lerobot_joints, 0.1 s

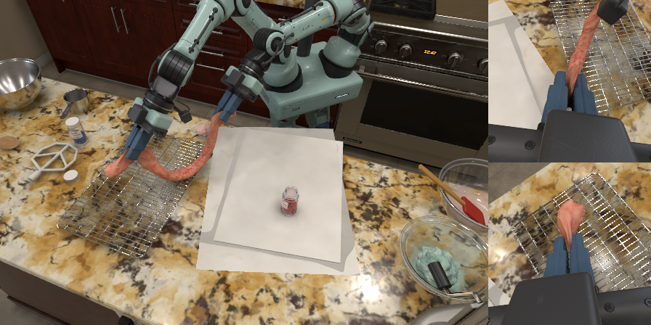R joints 49 17 3 71 -41 36 43, 330 -732 178, 24 -67 -71, -94 -33 -1, 7. L joints -56 64 23 55 -47 32 21, 290 -487 179, 30 -73 -61, -92 -38 1, 10. Torso joints 333. Camera 972 -718 776, -62 27 -74, 40 92 -1
{"right_j1.pos": 49.5, "right_j2.pos": 16.5, "right_j3.pos": 3.3, "right_j4.pos": 70.8, "right_j5.pos": -40.9, "right_j6.pos": 36.2, "right_j7.pos": 42.5, "right_grip.pos": 7, "left_j1.pos": -56.5, "left_j2.pos": 64.0, "left_j3.pos": 22.5, "left_j4.pos": 55.0, "left_j5.pos": -47.4, "left_j6.pos": 32.3, "left_j7.pos": 20.8, "left_grip.pos": 11, "t1.pos": 332.9}

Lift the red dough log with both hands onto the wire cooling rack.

{"right_j1.pos": 56.9, "right_j2.pos": 19.7, "right_j3.pos": 4.3, "right_j4.pos": 65.6, "right_j5.pos": -35.2, "right_j6.pos": 33.5, "right_j7.pos": 35.7, "right_grip.pos": 7, "left_j1.pos": -60.9, "left_j2.pos": 71.3, "left_j3.pos": 24.6, "left_j4.pos": 46.1, "left_j5.pos": -47.3, "left_j6.pos": 30.9, "left_j7.pos": 17.9, "left_grip.pos": 10, "t1.pos": 333.0}
